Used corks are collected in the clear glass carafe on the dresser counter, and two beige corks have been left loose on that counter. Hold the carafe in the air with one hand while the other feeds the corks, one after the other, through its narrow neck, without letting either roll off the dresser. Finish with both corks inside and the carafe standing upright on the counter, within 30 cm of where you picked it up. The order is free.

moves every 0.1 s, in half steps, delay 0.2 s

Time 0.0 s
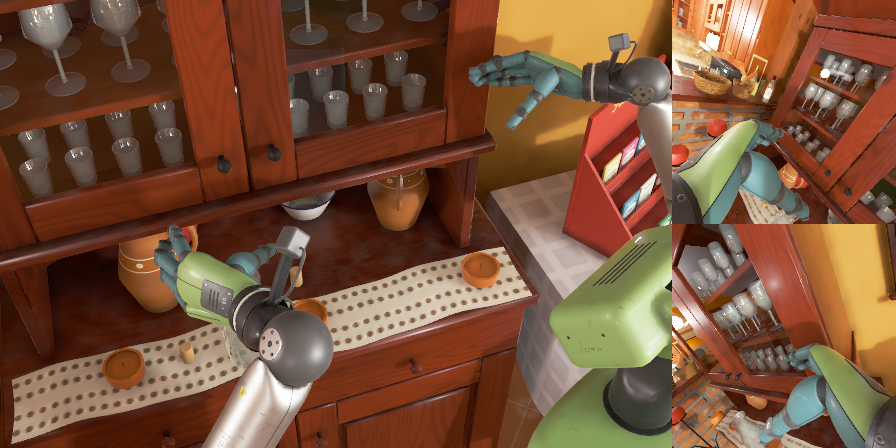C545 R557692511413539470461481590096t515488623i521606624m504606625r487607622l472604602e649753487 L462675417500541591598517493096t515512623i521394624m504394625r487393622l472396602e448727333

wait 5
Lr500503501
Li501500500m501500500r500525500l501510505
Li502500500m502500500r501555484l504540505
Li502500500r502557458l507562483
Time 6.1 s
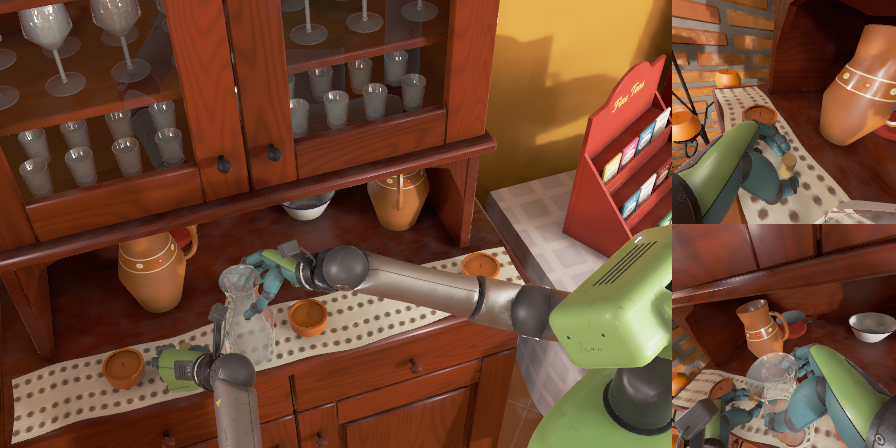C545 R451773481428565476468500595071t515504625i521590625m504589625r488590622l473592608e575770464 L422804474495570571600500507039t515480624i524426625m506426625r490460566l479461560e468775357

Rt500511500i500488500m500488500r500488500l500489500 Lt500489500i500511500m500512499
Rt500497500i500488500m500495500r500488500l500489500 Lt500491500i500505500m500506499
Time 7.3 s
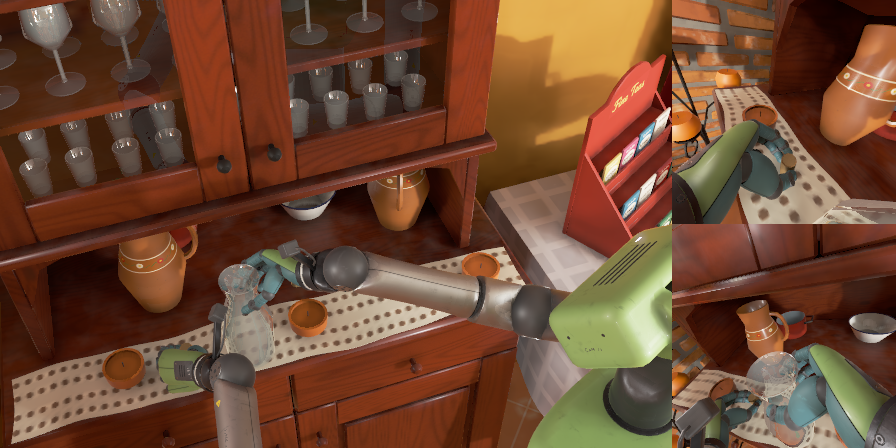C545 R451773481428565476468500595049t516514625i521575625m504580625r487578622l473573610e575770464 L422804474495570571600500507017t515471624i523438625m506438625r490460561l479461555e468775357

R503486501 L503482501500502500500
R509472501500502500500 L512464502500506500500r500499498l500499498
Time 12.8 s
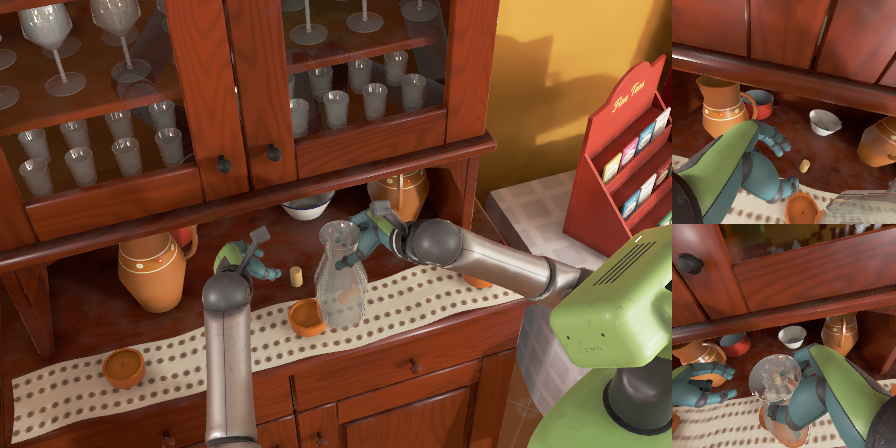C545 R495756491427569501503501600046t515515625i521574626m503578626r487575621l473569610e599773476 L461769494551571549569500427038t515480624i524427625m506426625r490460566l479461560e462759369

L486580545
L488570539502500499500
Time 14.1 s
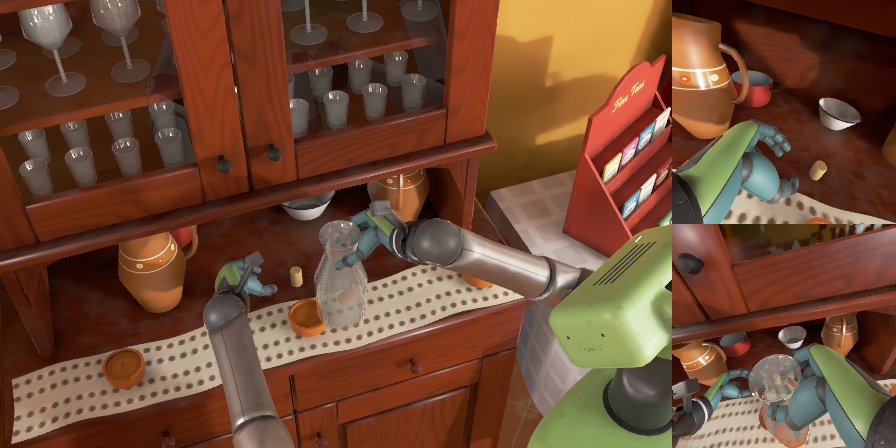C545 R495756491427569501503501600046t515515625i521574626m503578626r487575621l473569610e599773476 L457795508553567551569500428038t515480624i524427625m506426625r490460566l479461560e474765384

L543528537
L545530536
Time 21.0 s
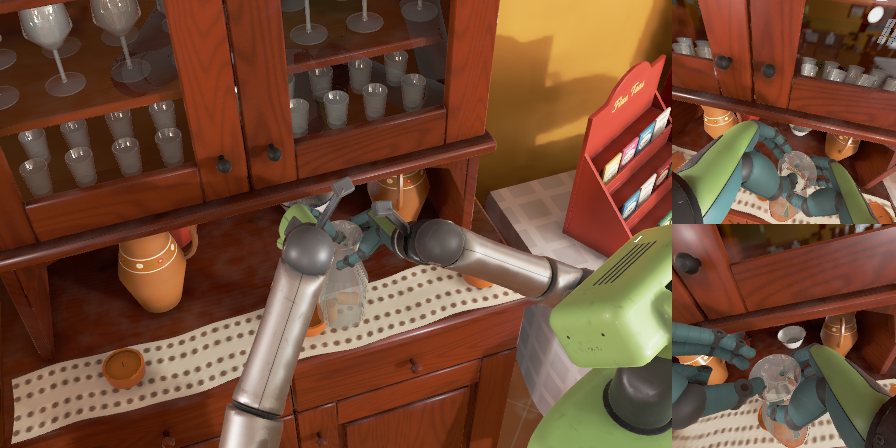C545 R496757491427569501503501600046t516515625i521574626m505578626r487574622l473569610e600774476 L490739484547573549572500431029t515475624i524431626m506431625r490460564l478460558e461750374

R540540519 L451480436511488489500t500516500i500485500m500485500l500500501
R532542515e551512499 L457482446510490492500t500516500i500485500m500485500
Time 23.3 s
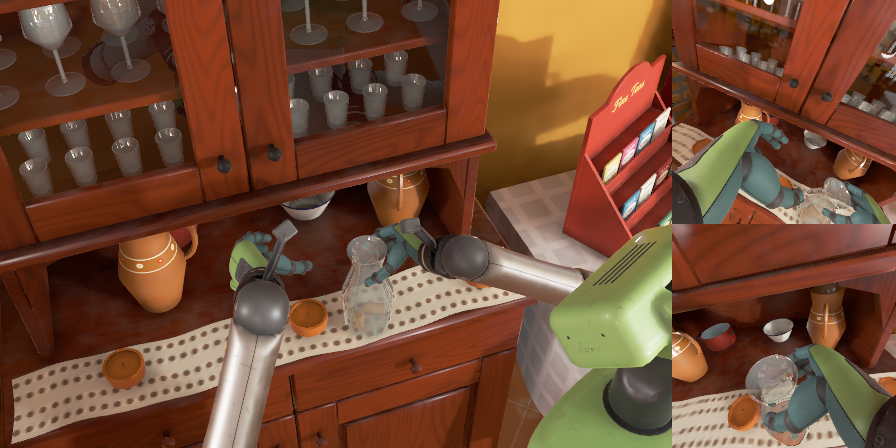C545 R508771497428569502503500600072t515504624i521590626m504590625r487590622l473590608e617780474 L474731464547560565581500441070t515496625i524411626m506411625r490460566l478461560e455754351

R554466496t500496500m500503500l500503499
R562456488i500501500
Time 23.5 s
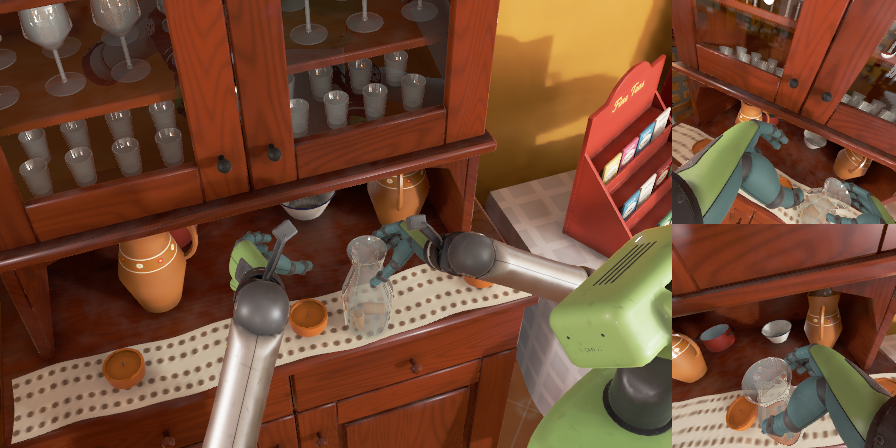C545 R511769497428569502503500600089t515495624i521599626m504599626r487599622l472598605e619779475 L474731464547560565581500441070t515496625i524411626m506411625r490460566l478461560e455754351

R559450481e535480516
R549450476e522478517
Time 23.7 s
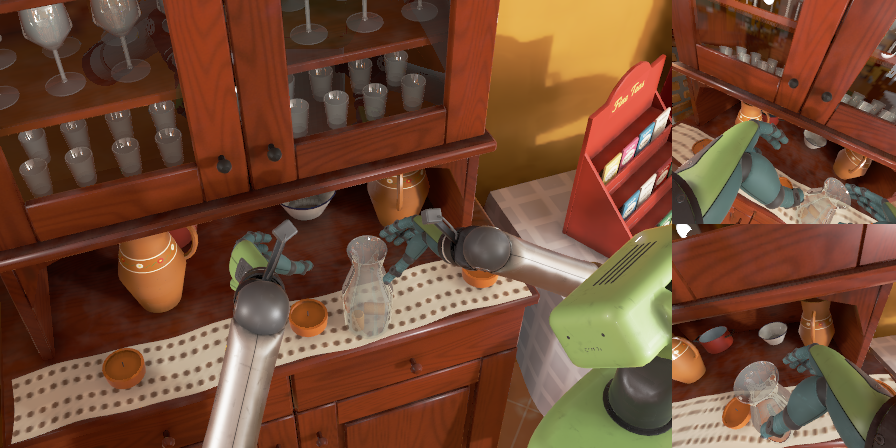C545 R517765496428569502503500600093t515493624i521600626m504600625r487600622l472601604e623779476 L474731464547560565581500441070t515496625i524411626m506411625r490460566l478461560e455754351

R536458477
R525470481
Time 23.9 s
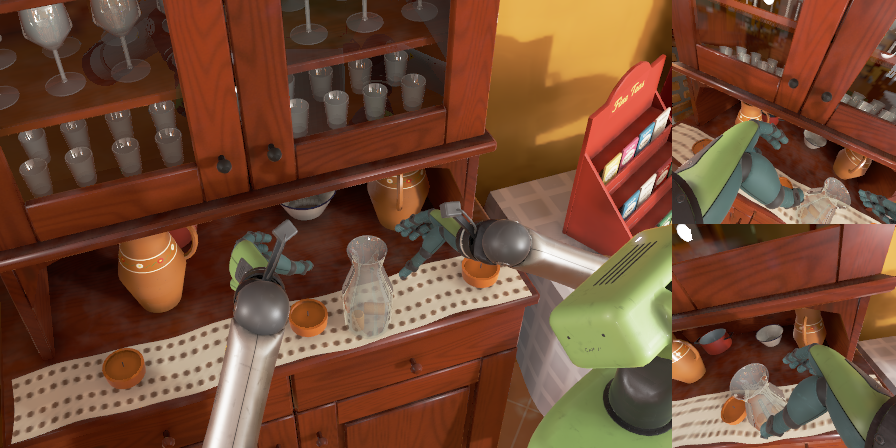C545 R525758493428569502503500600093t515493624i521601626m504600626r487600622l472600605e628775478 L474731464547560565581500441070t515496625i524411626m506411625r490460566l478461560e455754351

R512482491
R503492497
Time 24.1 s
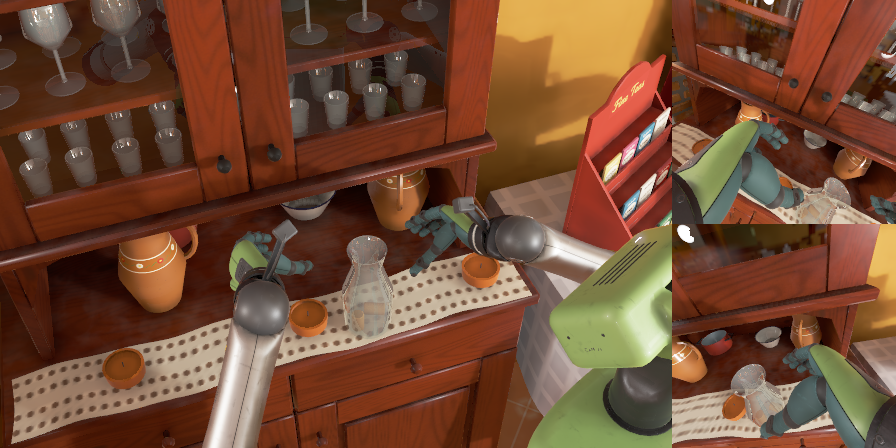C545 R528755491428569502503500600093t515493624i521601626m504600626r487600622l472600605e628774479 L474731464547560565581500441070t515496625i524411626m506411625r490460566l478461560e455754351

hold
hold
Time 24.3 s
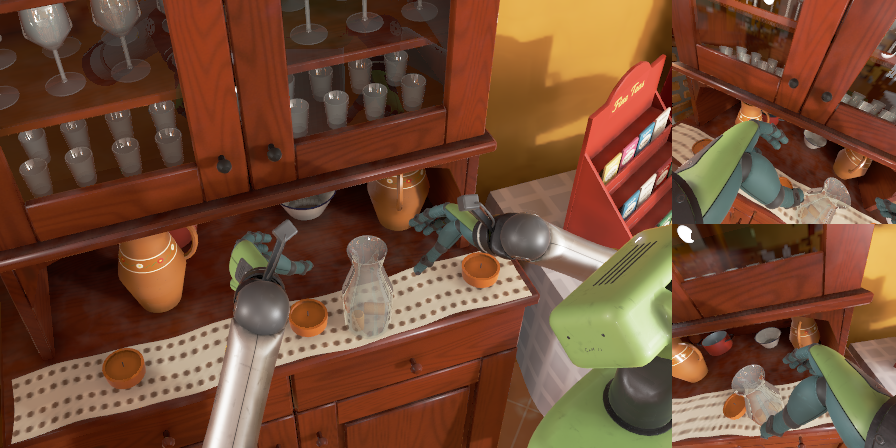C545 R528754491428569502503500600093t515493624i521601626m504600626r487600622l472600605e628774479 L474731464547560565581500441070t515496625i524411626m506411625r490460566l478461560e455754351

hold
hold
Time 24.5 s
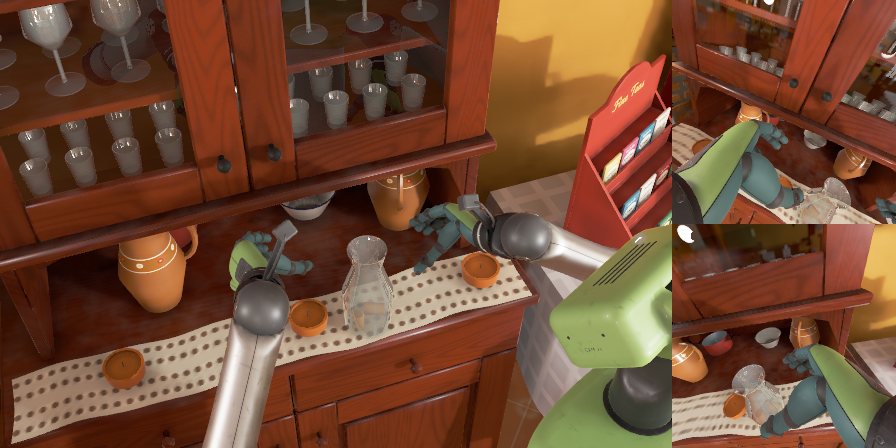C545 R528754490428569502503500600093t515493624i521601626m504600626r487600622l472600605e628774479 L474731464547560565581500441070t515496625i524411626m506411625r490460566l478461560e455754351

hold
hold
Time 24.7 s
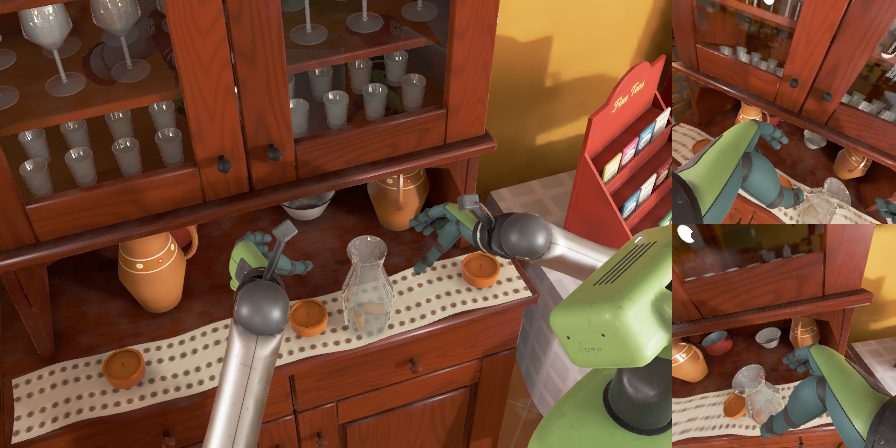C545 R528754490428569502503500600093t515493624i521601626m504600626r487600622l472600605e628774479 L474731464547560565581500441070t515496625i524411626m506411625r490460566l478461560e455754351

hold
hold
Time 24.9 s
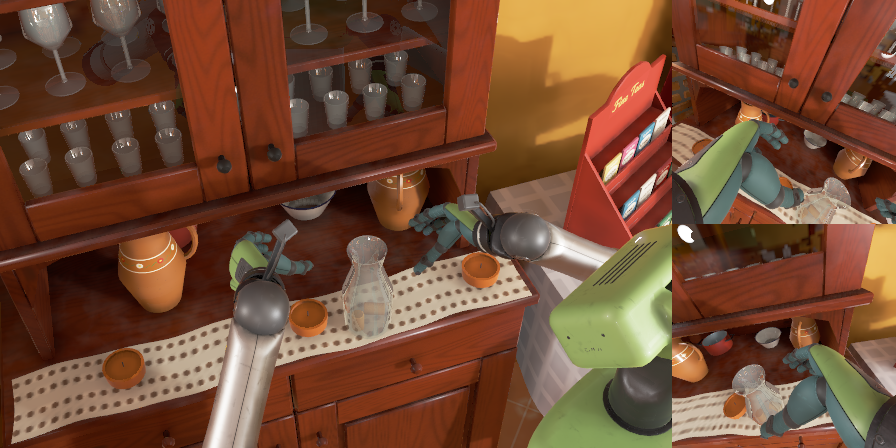C545 R528754490428569502503500600093t515493624i521601626m504600626r487600622l472600605e628774479 L474731464547560565581500441070t515496625i524411626m506411625r490460566l478461560e455754351

hold
hold
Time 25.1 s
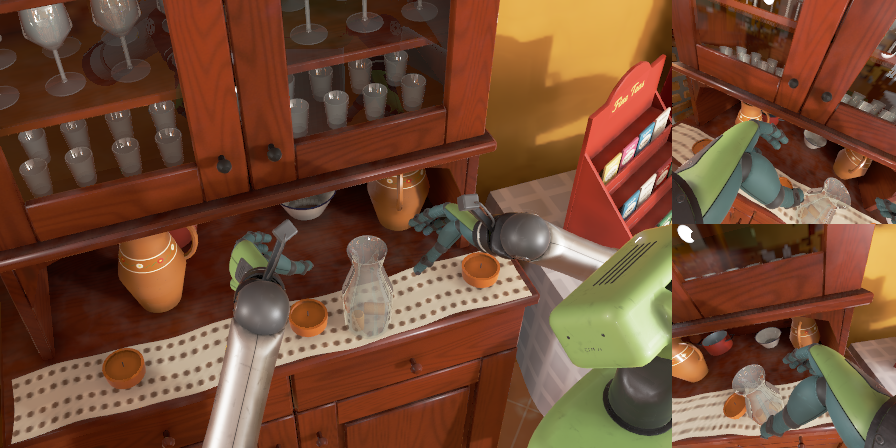C545 R528754490428569502503500600093t515493624i521601626m504600626r487600622l472600605e628774479 L474731464547560565581500441070t515496625i524411626m506411625r490460566l478461560e455754351

done
